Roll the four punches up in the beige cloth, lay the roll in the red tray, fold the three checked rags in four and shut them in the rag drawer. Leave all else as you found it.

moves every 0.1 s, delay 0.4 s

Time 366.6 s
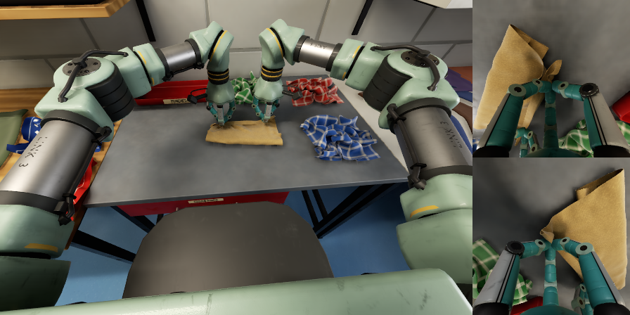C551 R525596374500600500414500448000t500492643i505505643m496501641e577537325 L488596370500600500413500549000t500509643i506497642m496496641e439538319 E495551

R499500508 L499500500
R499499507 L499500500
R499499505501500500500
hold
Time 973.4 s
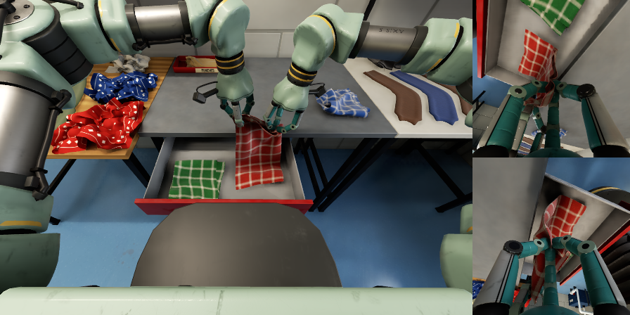C552 R526591350483598503482500402002t500490643i509504642m493502642e597531313 L499585350514599503414511550000t500508644i506493644m493501643e426527322 E500552

R500510511 L500509511502500500500
R500510511503500500500 L499510511503500500500
R499509510 L499510510
R499506507502500500500
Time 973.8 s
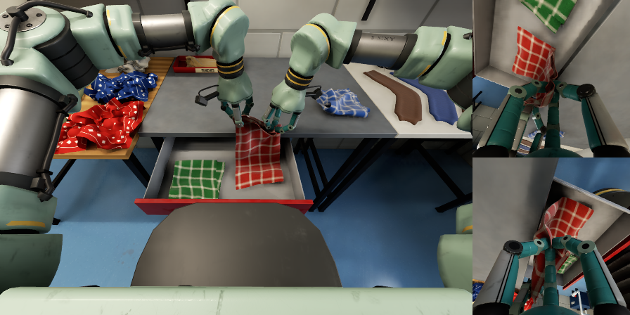C552 R526595354482598505482502402002t500490643i509504642m493502642e596534314 L499588354514599505414510550000t500508644i506493644m493501643e427530323 E500552

L500502503
L500499500501500500500
hold
hold
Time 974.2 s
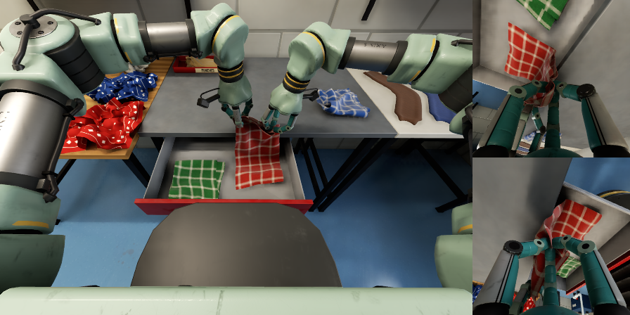C552 R526598358482598507482504402002t500490643i509504642m493502642e595536315 L499592358514599507414508550000t500508644i506493644m493501643e428532323 E500552

hold
hold
L499499499
hold
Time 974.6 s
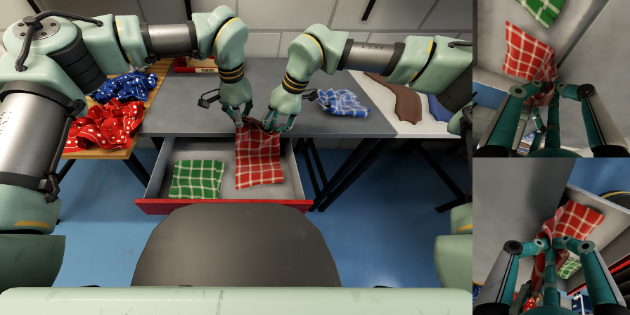C552 R526599358482598508482505402002t500490643i509504642m493502642e595536315 L499592358514599508414508550000t500508644i506493644m493501643e428532323 E500552

R500501497 L499502496499500500500
R500504494500500499500 L500505493
R501506492499500499500 L500508491498500500500
R501507491 L500509490498500500500
R501507491 L500509489498500500500
R500507491499499500500 L500509488498500500500
R500507491 L501509488498500500500
R500507490 L500509489498500500500
